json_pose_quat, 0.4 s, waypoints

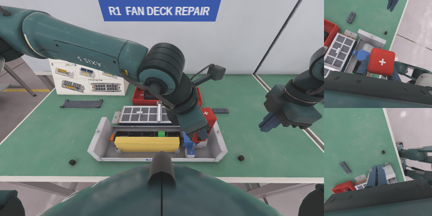R 321 -320 182, 0 0 -100, -98 18 0, 4. L 297 -104 217, 7 -50 -87, -99 -17 1, 42. Base. Head 0 47. Camera 108 0 496, 68 0 -73, 0 -100 0
{"right": {"position": [0.321, -0.320, 0.182], "rotation": [0.000, -0.640, 0.768, 0.003], "gripper": 0.004}, "left": {"position": [0.297, -0.104, 0.217], "rotation": [0.171, 0.739, -0.621, 0.194], "gripper": 0.042}, "base": [0.000, 0.000, 0.000], "head": [-0.002, 0.821]}

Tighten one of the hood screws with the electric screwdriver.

{"right": {"position": [0.322, -0.320, 0.182], "gripper": 0.007}, "left": {"position": [0.297, -0.104, 0.214], "rotation": [0.170, 0.737, -0.623, 0.198], "gripper": 0.032}, "head": [0.001, 0.820]}
